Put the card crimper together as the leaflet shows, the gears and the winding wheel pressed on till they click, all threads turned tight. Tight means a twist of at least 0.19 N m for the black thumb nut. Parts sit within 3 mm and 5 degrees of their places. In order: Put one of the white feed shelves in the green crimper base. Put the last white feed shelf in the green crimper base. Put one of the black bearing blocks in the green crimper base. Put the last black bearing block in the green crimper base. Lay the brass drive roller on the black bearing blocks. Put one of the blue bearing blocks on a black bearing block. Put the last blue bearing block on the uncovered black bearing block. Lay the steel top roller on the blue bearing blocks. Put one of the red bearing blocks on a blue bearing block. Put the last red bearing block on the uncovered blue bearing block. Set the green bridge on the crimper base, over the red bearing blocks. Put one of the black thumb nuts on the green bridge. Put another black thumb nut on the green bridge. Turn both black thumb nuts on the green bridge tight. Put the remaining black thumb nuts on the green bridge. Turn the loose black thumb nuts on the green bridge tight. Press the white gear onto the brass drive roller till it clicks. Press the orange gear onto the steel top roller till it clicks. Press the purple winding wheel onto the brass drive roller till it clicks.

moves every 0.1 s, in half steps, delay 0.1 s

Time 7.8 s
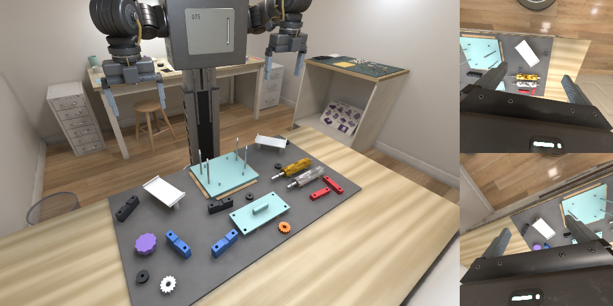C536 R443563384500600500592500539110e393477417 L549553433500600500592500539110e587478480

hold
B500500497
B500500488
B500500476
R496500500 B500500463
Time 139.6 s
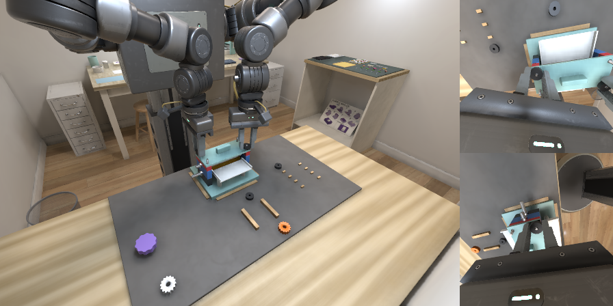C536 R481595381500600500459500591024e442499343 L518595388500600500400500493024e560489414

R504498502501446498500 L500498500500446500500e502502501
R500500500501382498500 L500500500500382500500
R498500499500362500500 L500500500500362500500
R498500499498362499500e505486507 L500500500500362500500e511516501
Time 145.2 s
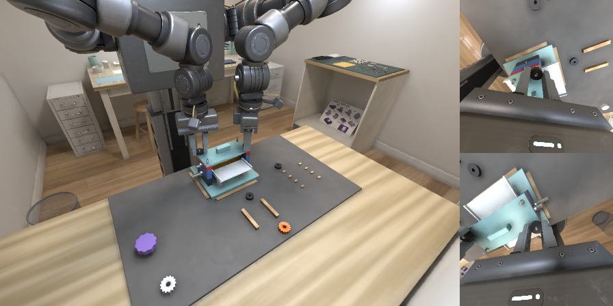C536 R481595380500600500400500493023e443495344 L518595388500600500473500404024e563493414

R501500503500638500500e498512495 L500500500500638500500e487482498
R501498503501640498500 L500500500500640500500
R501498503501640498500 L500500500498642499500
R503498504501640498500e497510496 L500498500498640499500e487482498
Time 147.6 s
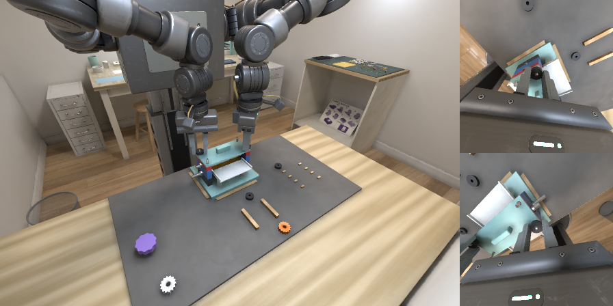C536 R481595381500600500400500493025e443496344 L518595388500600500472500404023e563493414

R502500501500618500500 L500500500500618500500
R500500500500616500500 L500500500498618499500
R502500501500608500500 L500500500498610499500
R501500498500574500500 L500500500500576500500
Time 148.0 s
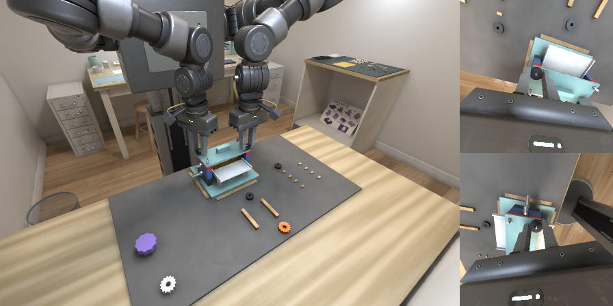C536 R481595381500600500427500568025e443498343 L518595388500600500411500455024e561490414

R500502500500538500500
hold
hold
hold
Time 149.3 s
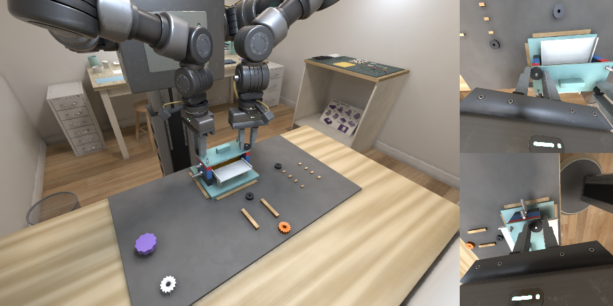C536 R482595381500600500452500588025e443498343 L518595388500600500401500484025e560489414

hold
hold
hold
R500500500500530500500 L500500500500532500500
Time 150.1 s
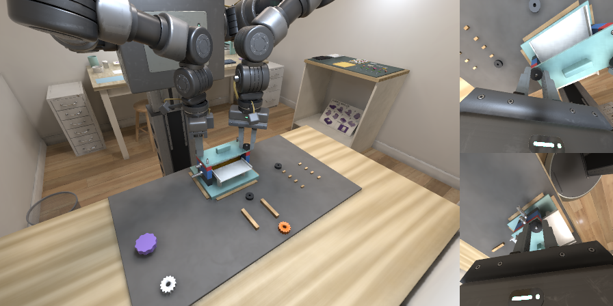C536 R481595381500600500485500599024e442500342 L518595388500600500402500521023e560488414

hold
R500500500500510500500
R500500500500518500500
R500500500500530500500
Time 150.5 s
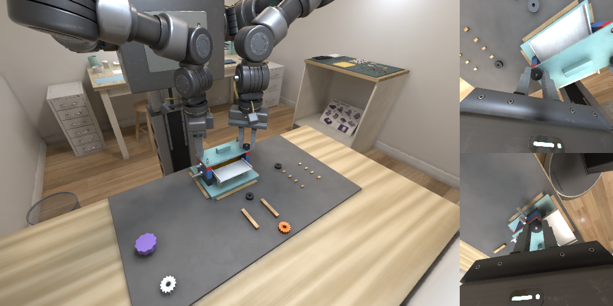C536 R481595381500600500488500599024e442500342 L518595388500600500402500522023e560488414

R502500501500540500500
R502500501500538500500
R500500500500530500511e503498504 L499500502500500500513
hold
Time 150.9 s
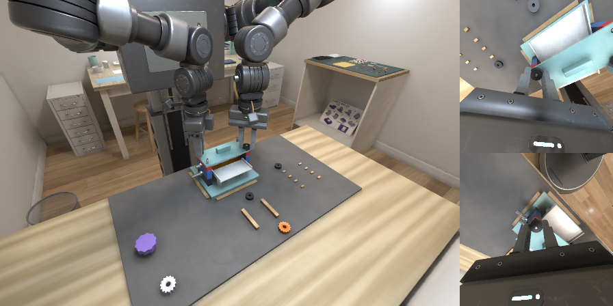C536 R482595381500600500508500600025e442500342 L518595388500600500402500522023e560488414

hold
R499500502
L500498500
L503486499500496500500
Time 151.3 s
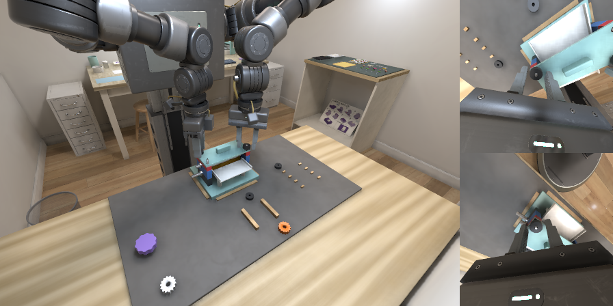C536 R481595381500600500513500599036e442500342 L518595388500600500402500522036e560488414

R500498500 L504474500500488500500
R504484497500494500500 L510472503500468500500e504474515
R509470496500486500500 L516476504500448500500e512482517
R524466488500464500500 L521486506500434500500e518490518
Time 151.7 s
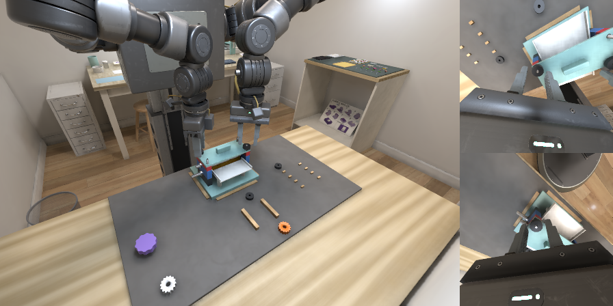C536 R482593380500600500509500600036e442498342 L519591389500600500400500504036e561484416

R537472481500444500511 L524492505500428500500e525502517
R547482474500428500500 L526498506500424500500e524508514
R548488473500422500500 L525500504500424500500e524508514
R548494471500420500500 L524500505500424500500e522508514
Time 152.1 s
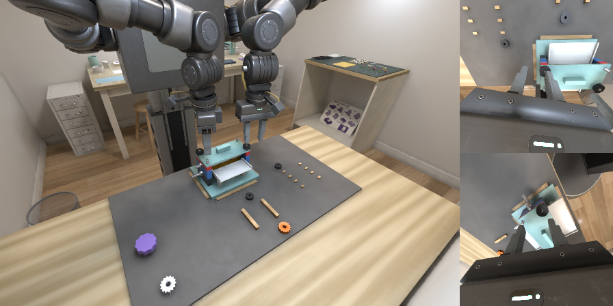C536 R490589376500600500469500595047e444494345 L524590390500600500410500457036e565485419

R548496471498420499500 L524500505500426500500e521508515
R548500473498420499500 L521500506500426500500e521506515
R548506473500420500500 L521502506500424500500
R548514473500420500500 L524502505500424500500
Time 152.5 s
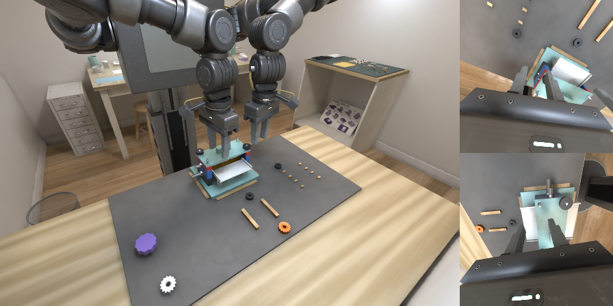C536 R499588371500600500426500567047e448492348 L528590391500600500440500420036e569487422

R548522471500420500500 L524502505500424500500
R548532471500420500500e537512523 L525504504500426500500
R550540472498420499500e540514527 L524508505500424500500
R548546471499420497500e542520528 L524512505500424500500
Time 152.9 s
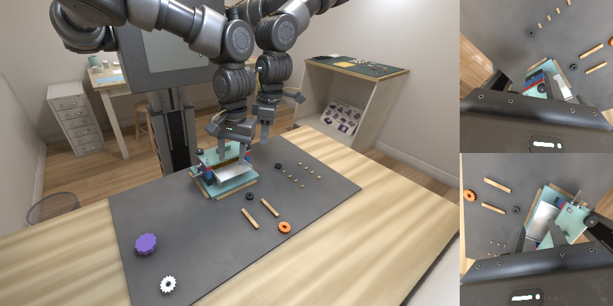C536 R507593366499600500404499528047e453494351 L532590391500600500479500402036e572488424

R548550473499420497500e542526528 L523518507500424500500
R548550473500422500500e538544522 L524522505500424500500
R545548473500426500500e535562515 L524526505500424500500
R535538480500442500500e524554510 L524528505500426500500
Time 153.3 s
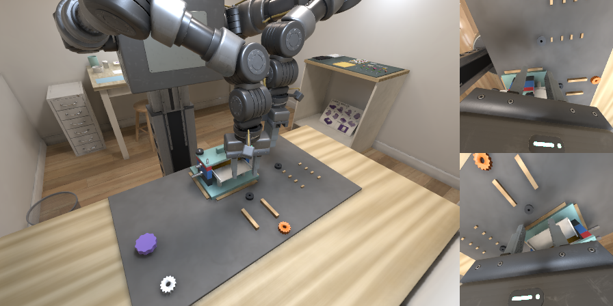C536 R517603360499600500404500472047e463502357 L537594393500600500534500406036e577493427

R523526485499460497500e518536509 L524528505500426500500
R512512495498480499500e507518504 L522528505500426500500
R504504497498492499500e504508502 L521528506500424500500
L523528507500424500500
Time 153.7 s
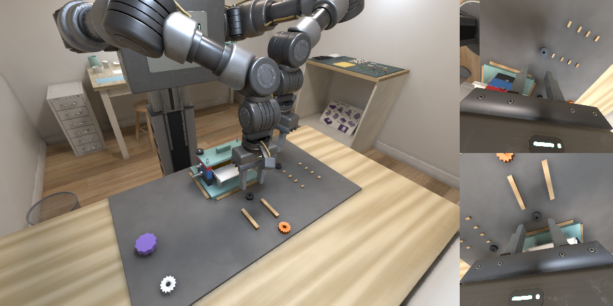C536 R520607358500600500411500455047e465507358 L542600393500600500574500433036e581499429

L524528505500424500500
L524526505500428500500e516524513
L521526504500432500500e512522508
L516520504500448500500
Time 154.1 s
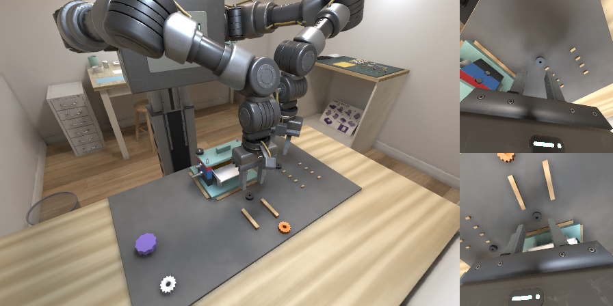C536 R520607358500600500411500454047e465507358 L546605395500600500597500474036e584504431

L510514503500464500500
L505506503500482500500
hold
hold
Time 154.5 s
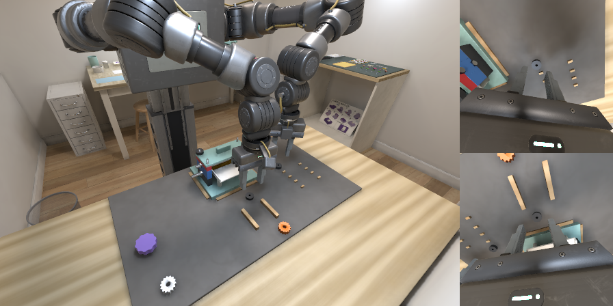C536 R520607358500600500411500455047e465507358 L548607395500600500600500491036e585506432

L498498499
hold
hold
R499516502 L501516498
R498532504e500532496 L502532496
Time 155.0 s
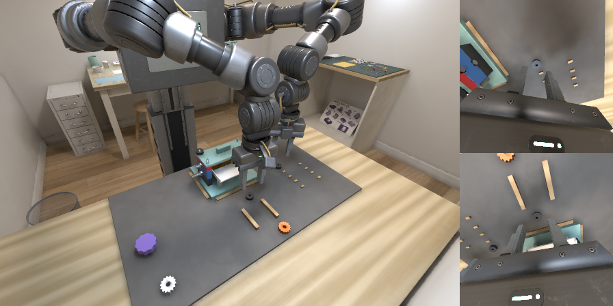C536 R520607358500600500411500455047e465507358 L548607395500600500600500490036e585506432

R496554503e501554494 L500552496
R498560499e502560496 L501560494
R498554499 L500552496500498500500
R500538500 L500538500
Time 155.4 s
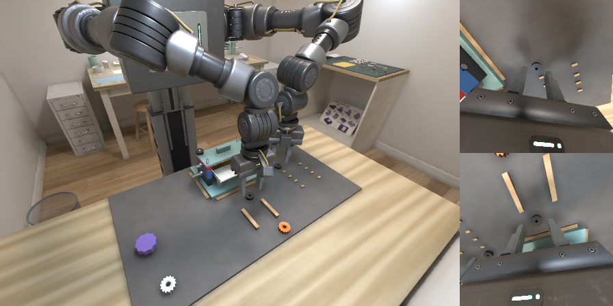C536 R520615359500600500411500454047e465515358 L548615394500600500600500490036e584512430

R499520502500500500500e501526498 L499520502
R499510502e499520497 L498512504
Re496512498
R500502500500500500460 L501500498500500500464
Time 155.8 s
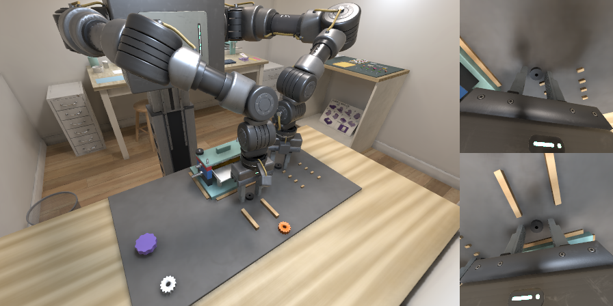C536 R520620359500600500411500455047e466521358 L548620394500600500600500491036e584516429

R500502500500500500460
R500500500500500500460 L500500500
R500500500500500500466
hold
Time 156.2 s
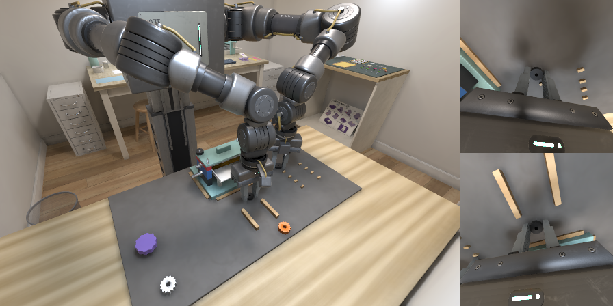C536 R520621359500600500411500455025e466521358 L548620394500600500600500491024e584516429

hold
R500496500 L500496500
R497484501500498500500 L497484501
R494466504500494500500 L491464500500502500500
R478442509500476500500 L469438504500504500500e493452496
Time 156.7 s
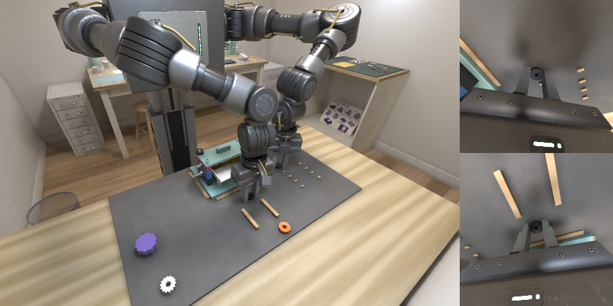C536 R520620359500600500411500454024e465521358 L548620394500600500600500491024e584515429

R460424513500456500500 L446418509500506500500e479438485
R444414519500440500500 L425410511500508500500e471430478
R435416521502432501500 L413412512500508500500e461434471
R432424524502428501500 L406418513502508501500e452436467
